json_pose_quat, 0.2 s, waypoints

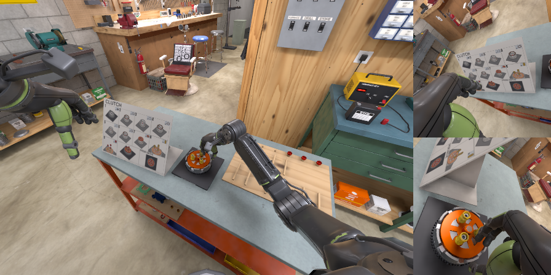R 561 -133 123, -2 1 -100, 88 48 -1, 32, tips 15 23 125, 24 70 126, 6 71 125, -10 40 66, -21 39 59. L 424 195 426, 0 -1 -100, -100 0 0, 96, tips 15 12 123, 21 -106 124, 4 -106 125, -13 -107 122, -28 -104 102. Base. Camera 105 -17 657, 72 -17 -67, -22 -97 0
{"right": {"position": [0.561, -0.133, 0.123], "rotation": [0.011, -0.508, -0.861, 0.001], "gripper": 0.032, "thumb": [0.015, 0.023, 0.125], "index": [0.024, 0.070, 0.126], "middle": [0.006, 0.071, 0.125], "ring": [-0.010, 0.040, 0.066], "little": [-0.021, 0.039, 0.059]}, "left": {"position": [0.424, 0.195, 0.426], "rotation": [0.004, 0.707, -0.707, 0.001], "gripper": 0.096, "thumb": [0.015, 0.012, 0.123], "index": [0.021, -0.106, 0.124], "middle": [0.004, -0.106, 0.125], "ring": [-0.013, -0.107, 0.122], "little": [-0.028, -0.104, 0.102]}, "base": [0.000, 0.000, 0.000]}

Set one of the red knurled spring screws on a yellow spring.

{"right": {"position": [0.560, -0.189, 0.119], "rotation": [0.007, -0.538, -0.843, 0.000], "thumb": [0.015, 0.023, 0.124]}, "left": {"position": [0.424, 0.193, 0.426], "rotation": [0.003, 0.707, -0.707, 0.000]}}
